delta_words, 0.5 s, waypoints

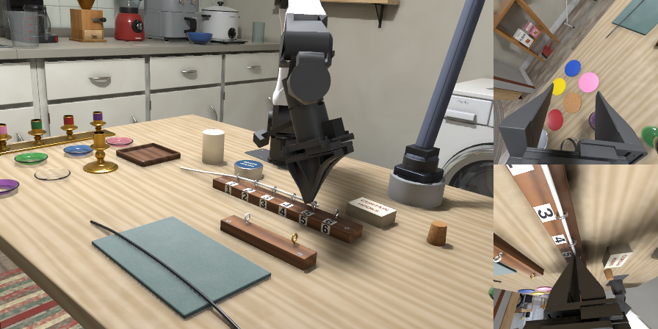R 116 288 717, 30 91 -28, 69 0 73, 2. L 267 150 366, -70 63 -33, 9 55 83, 75. Camera 326, 2 31 95, 100 -5 0

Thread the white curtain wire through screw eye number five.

R right 2 near 1 tipaway 0 open 15 L right 0
